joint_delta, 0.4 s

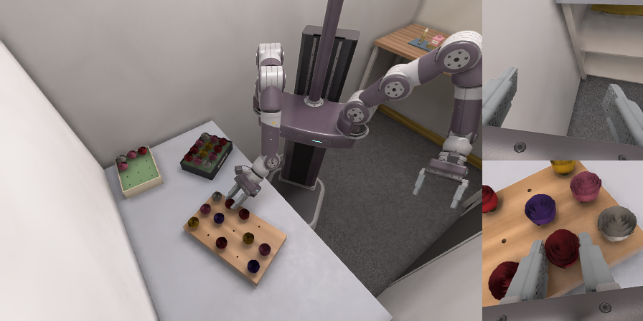R joints -21 10 66 79 -104 41 -31, 521 -166 85, 66 -44 -61, -55 -83 0, 36. L joints 76 30 -4 130 77 50 3, 304 484 175, 75 -8 -65, -40 -85 -35, 94. Torso joints 671. Base. Camera 929 93 904, -57 -29 -77, -39 92 -5

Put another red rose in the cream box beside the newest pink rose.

R540409429589556471391496 L500499500501500500500500
